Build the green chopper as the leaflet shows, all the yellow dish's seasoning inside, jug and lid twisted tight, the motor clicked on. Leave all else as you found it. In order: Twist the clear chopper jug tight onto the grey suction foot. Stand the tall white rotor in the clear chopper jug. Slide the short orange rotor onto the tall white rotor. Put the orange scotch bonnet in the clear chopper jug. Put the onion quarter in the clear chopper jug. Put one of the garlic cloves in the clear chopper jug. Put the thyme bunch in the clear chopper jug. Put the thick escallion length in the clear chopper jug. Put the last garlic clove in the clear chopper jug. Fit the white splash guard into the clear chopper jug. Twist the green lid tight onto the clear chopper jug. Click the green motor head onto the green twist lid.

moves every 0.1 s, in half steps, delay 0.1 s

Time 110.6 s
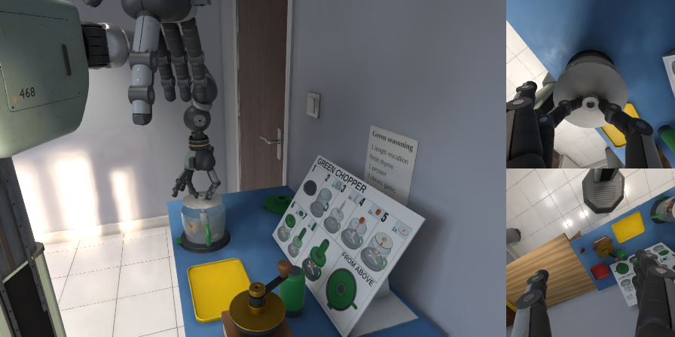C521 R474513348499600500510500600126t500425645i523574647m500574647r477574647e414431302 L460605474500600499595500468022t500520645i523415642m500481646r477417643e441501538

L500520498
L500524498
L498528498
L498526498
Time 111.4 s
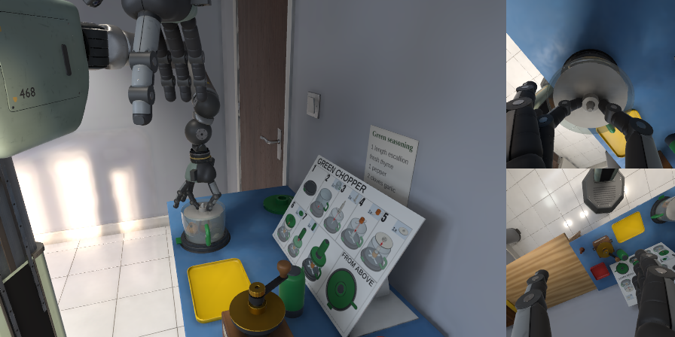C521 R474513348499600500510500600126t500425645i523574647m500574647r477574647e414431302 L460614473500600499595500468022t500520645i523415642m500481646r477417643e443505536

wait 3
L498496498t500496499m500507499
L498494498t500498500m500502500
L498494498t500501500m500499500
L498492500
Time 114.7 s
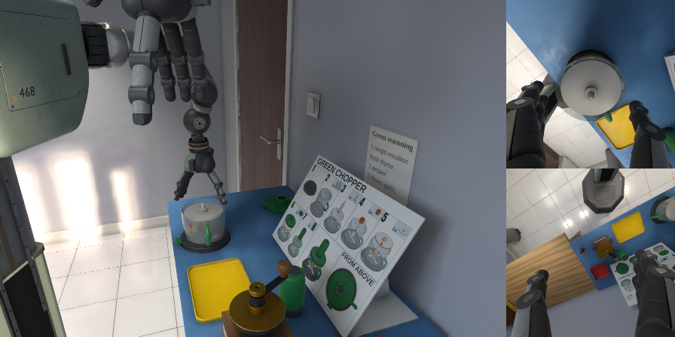C521 R474513348499600500510500600126t500425645i523574647m500574647r477574647e415431302 L459606473500600500595500468126t500573646i523425646m500426647r477425647e443501537

L505496503t500499499i500505500m500503499r500504500
L514494512t500495500i500507500m500507500r500507500
L534492528t500491500i500510500m500509500r500510500
L556492550t500490500i500510500m500510500r500510500
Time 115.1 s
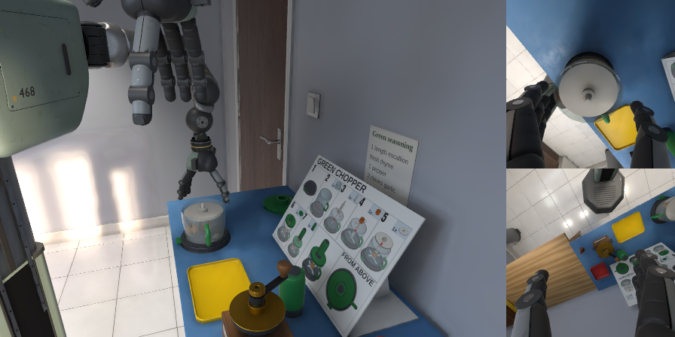C521 R474513348499600500510500600126t500425645i523574647m500574647r477574647e415431302 L464605476500600500595500468119t500569646i523433647m500433647r477433647e441500538

L576494567t500491499i500511499m500511499r500510499
L590498579t500493499i500511499m500510499r500510499
L599506583t500494500i500511500m500510500r500511500
L599516583t500494500i500511500m500510500r500511500
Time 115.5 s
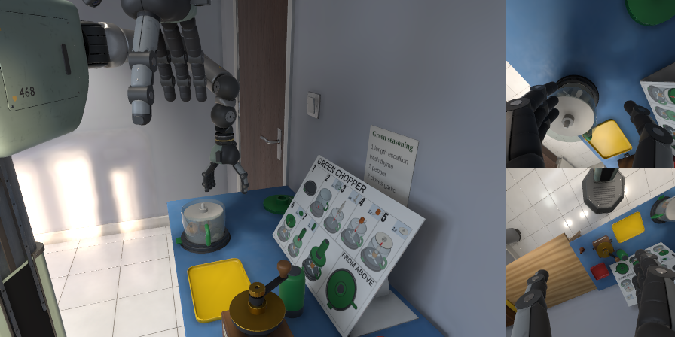C521 R474513348499600500510500600126t500425645i523574647m500574647r477574647e414431302 L479605490500600500595500468099t500561645i523445646m500444646r477444646e437499540

L601526583t500493499i500511500m500511500r500511500e529504480
L601536583t500492499i500512500m500512500r500512500e541508470
L599542583t500491499i500505500m500505500r500505500e551516460
L600542585t500491500i500505500m500505500r500505500e559524448
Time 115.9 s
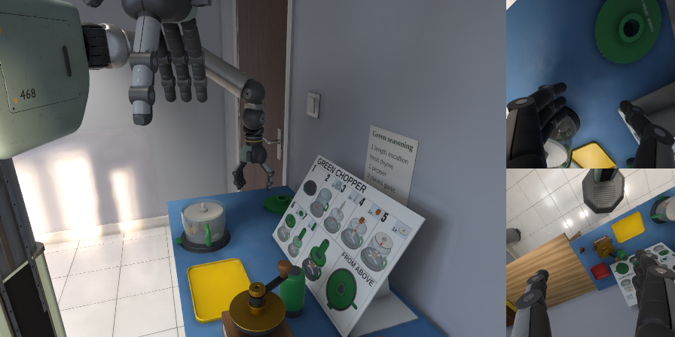C521 R474513348499600500510500600126t500425645i523574647m500574647r477574647e414432302 L504613511499600500594501467078t500553645i523458646m500457647r477458647e446501534

L590540579t500490500m500504500r500503500e562528439
L580538568t500498500i500501500m500501500r500501500
L563530553502498498500t500498500i500503500m500503500r500503500
L541518535i500501500m500501500r500501500
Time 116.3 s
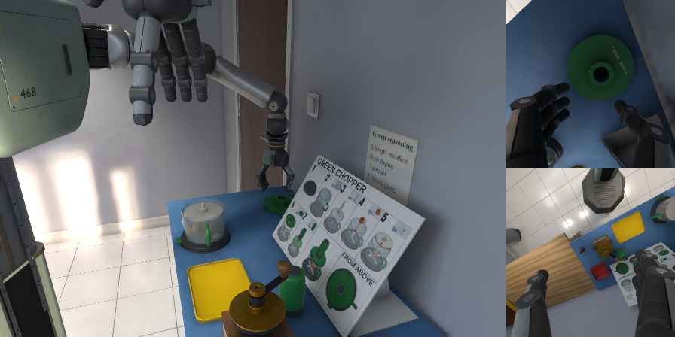C521 R474513348499600500510500600126t500425645i523574647m500574647r477574647e414431302 L522621527499600500595501468069t500546645i523460646m500460647r477460647e459508521

L522510520t500496500
L508502509t500495500
Lt500499500
Lt500496500i500502500m500503500r500502500
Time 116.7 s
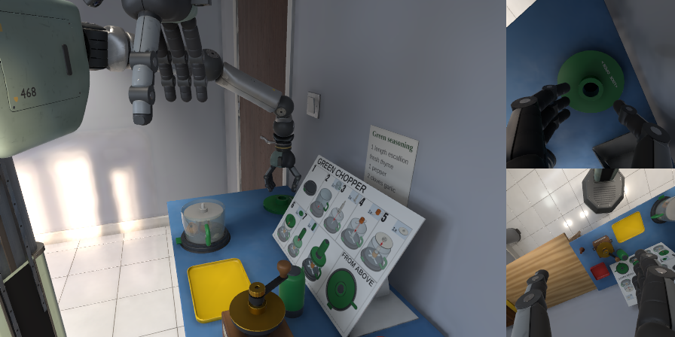C521 R474513348499600500510500600126t500425645i523574647m500574647r477574647e414431301 L526623530500600500595500468065t500543645i523461646m500460647r477461647e462511517

Lt500499500i500500501m500501500r500501500
Lt500498500i500501500
Lt500498500i500499500m500499500r500499500
L497496496
hold
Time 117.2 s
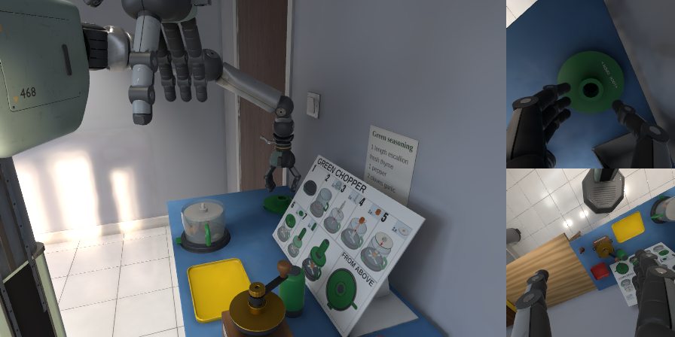C521 R474513348499600500510500600126t500425645i523574647m500574647r477574647e414431302 L526623530500600501595500468063t500542645i523462647m500462647r477462647e462511517

hold
hold
L496502501
L494510503
L494524503498502500500
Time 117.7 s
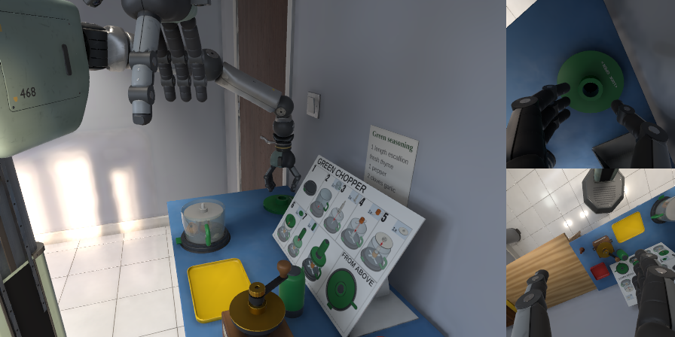C521 R474513348499600500510500600126t500425645i523574647m500574647r477574647e414431302 L526623530500600501595500468062t500541645i523461647m500461647r477461647e462511517

L494534503
L494540503
L494540501t500498500i500502500m500502500r500502500
L496530499t500495500i500505500m500505500r500505500
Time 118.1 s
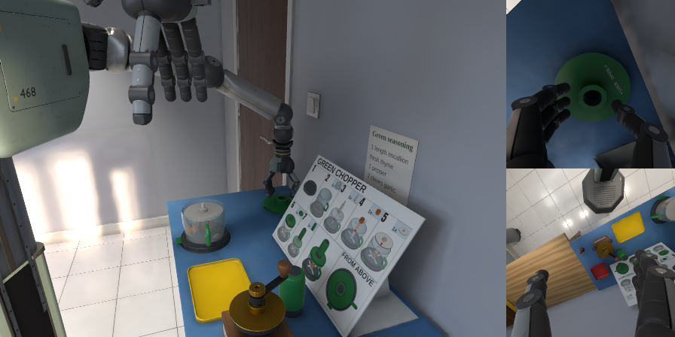C521 R474513348499600500510500600126t500425645i523574647m500574647r477574647e414431302 L525632531500600500594500467062t500541645i523461647m500461647r477461647e463520511

L498516498
L496506499t500495500i500505500m500505500r500505500
Lt500495500i500505500m500505500r500505500
Lt500499500i500505500m500505500r500505500
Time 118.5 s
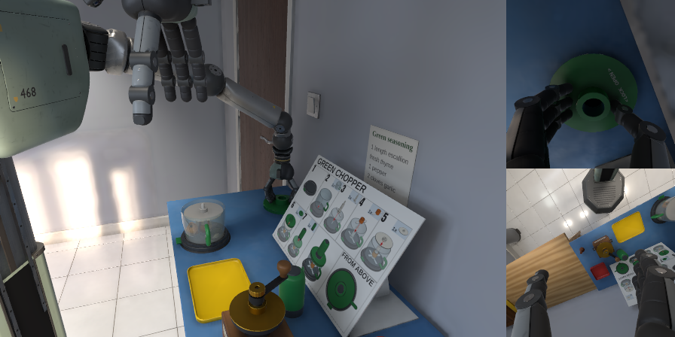C521 R474513348499600500510500600126t500425645i523574647m500574647r477574647e414431302 L525635531500600500594500467054t500537645i523465647m500466647r477465647e464522509

Li500505500m500505500r500505500
Lt500501500i500505500m500505500r500505500
Li500505500m500505500r500505500
Li500505500m500505500r500505500
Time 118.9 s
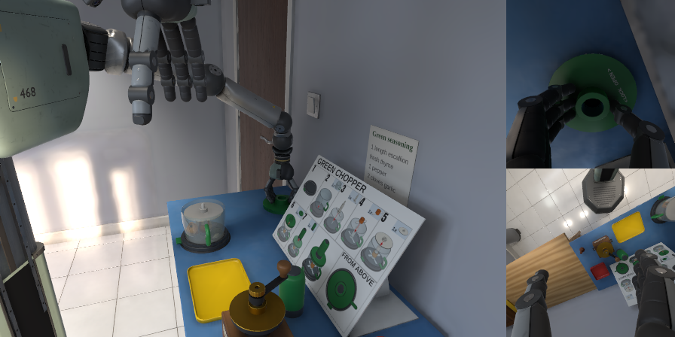C521 R474513348499600500510500600126t500425645i523574647m500574647r477574647e414431302 L525635531500600500594500467048t500536645i523469647m500471647r477471647e464522509

Li500505500m500501500r500505500
Li500505500m500499500r500505500
Li500505500r500505500
Li500505500r500505500
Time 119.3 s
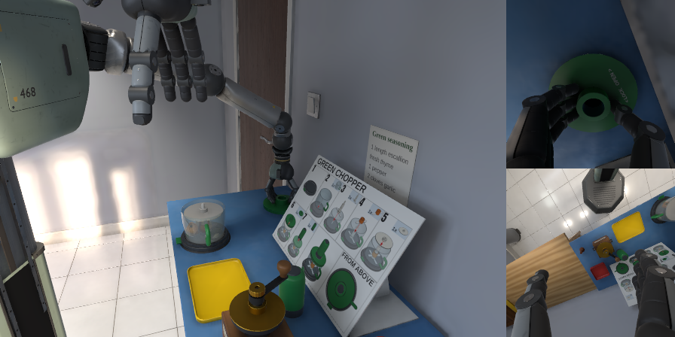C521 R474513348499600500510500600126t500425645i523574647m500574647r477574647e414431302 L525635531500600500594500467047t500537645i523474647m500472647r477476647e464522509

Li500505500r500505500
Li500505500r500505500
Li500505500r500505500
Li500505500r500505500
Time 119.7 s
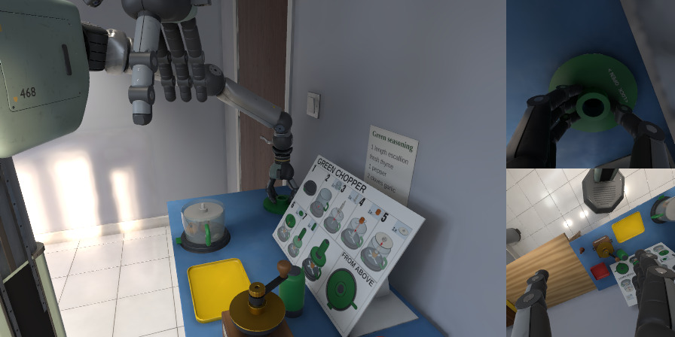C521 R474513348499600500510500600126t500425645i523574647m500574647r477574647e414431302 L525635531500600500594500467047t500537645i523480647m500472647r477482647e464522509

Li500505500r500501500
L496498499i500505500
Lt500492499i500503499m500504499r500505498
Lt500475494i500510496m500513497r500514495
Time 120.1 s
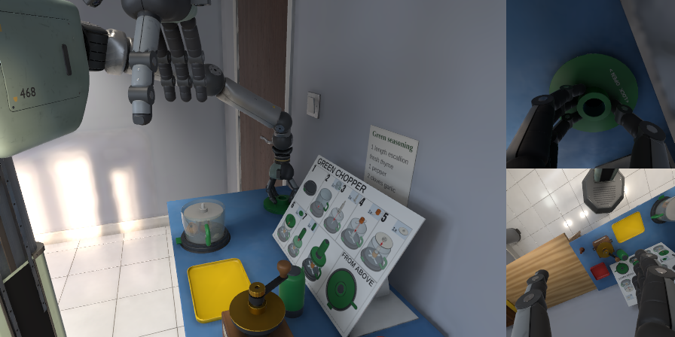C521 R474513348499600500510500600126t500425645i523574647m500574647r477574647e414431302 L525635531500600500594500467048t500538645i523484647m500472647r477483647e464522509

Lt500461485i500517492m500520494r500520492
L496496499t500468489i500515494m500515496r500516494
L496492499i500516494m500517495r500517494
L496484499
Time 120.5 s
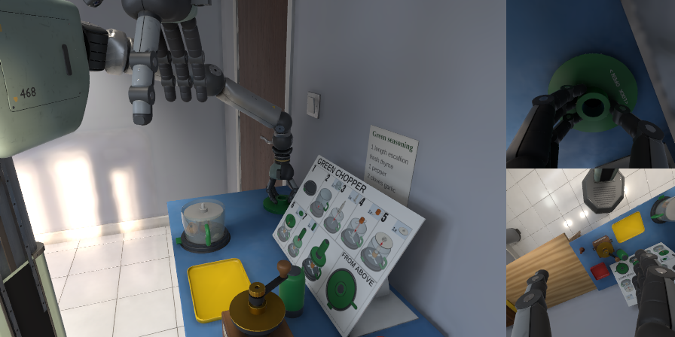C521 R474513348499600500510500600126t500425645i523574647m500574647r477574647e414431302 L525635531500600500594500467041t500533644i523485646m500474646r477486646e463522509

L495474497
L493464493r500517493
L481454487
L469446475t500466487i500518492m500519494r500519492
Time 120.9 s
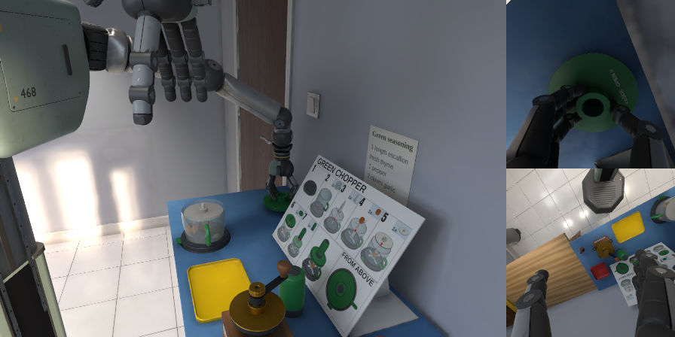C521 R474513348499600500510500600126t500425645i523574647m500574647r477574647e414431302 L525631531500600500594500467041t500533644i523485646m500474646r477486647e462518513

L449446459t500462484i500520491m500521493r500521490
L435444445t500459481i500523490m500524492r500523489
L422444433500500500500
L417444426
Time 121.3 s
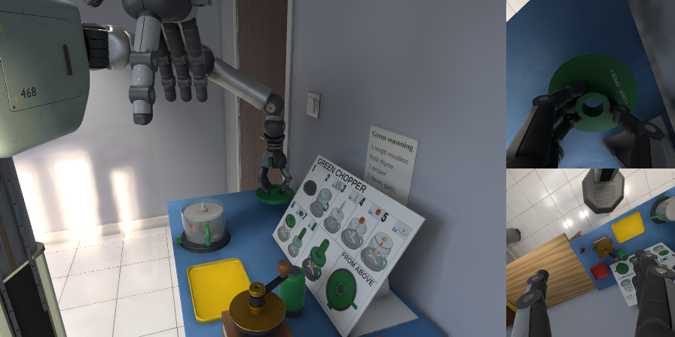C521 R474513348499600500510500600126t500425645i523574647m500574647r477574647e414431301 L515620523500600500595500467041t500533644i523485646m500475646r477486647e453506528

L415446427
L415448427e461478532
L415450427e470478524
L413450427
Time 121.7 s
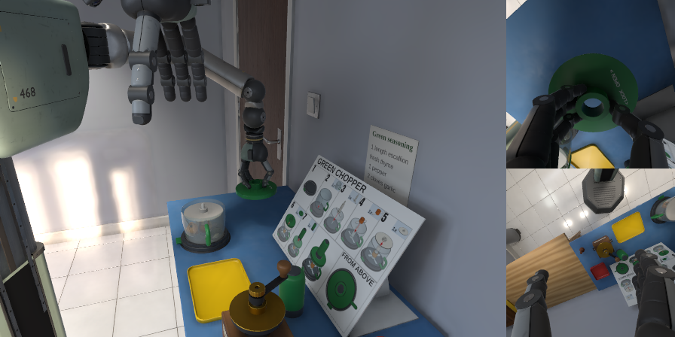C521 R474513348499600500510500600126t500425645i523574647m500574647r477574647e414432302 L498609508501600500595499468041t500533644i523485646m500474646r477486647e441500538

L413456429
L413468427
L415478427
L417488428
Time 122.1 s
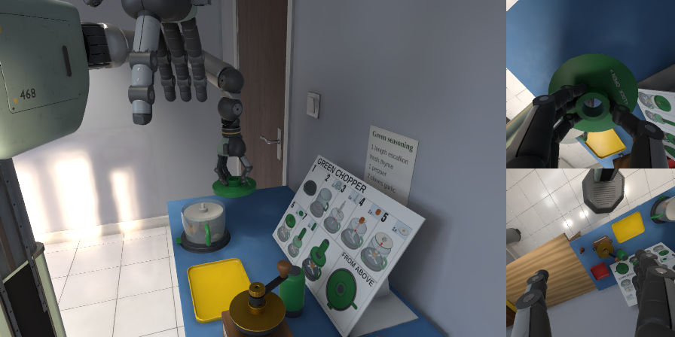C521 R474513348499600500510500600126t500425645i523574647m500574647r477574647e414432302 L480600492501600500595499468041t500533644i523485646m500474646r477486647e434498542

L424496433
L430504440
L444516454
L461526469
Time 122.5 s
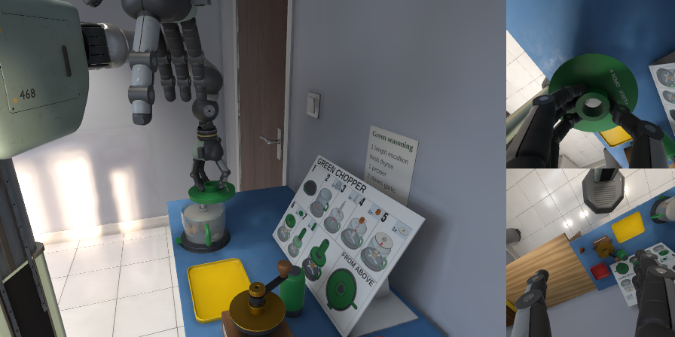C521 R474513348499600500510500600126t500425645i523574647m500574647r477574647e414432302 L462599477500600499595499468041t500533644i523485646m500474646r477486647e439500540

L478526482500500500500
L491518494e514502487
L498510498e509496492
Le504496497
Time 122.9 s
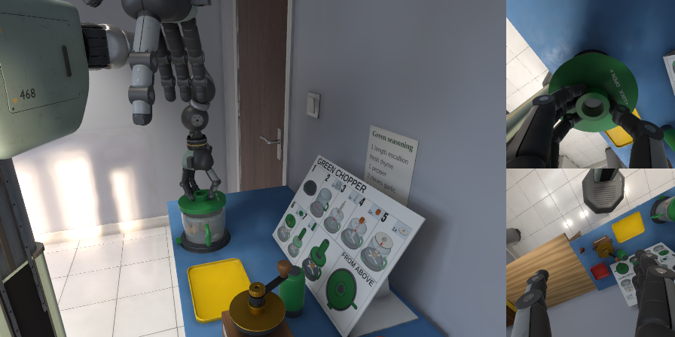C521 R474513348499600500510500600126t500425645i523574647m500574647r477574647e414431302 L458605474500600500595500468041t500533644i523485646m500474646r477486647e441501538

hold
hold
hold
hold
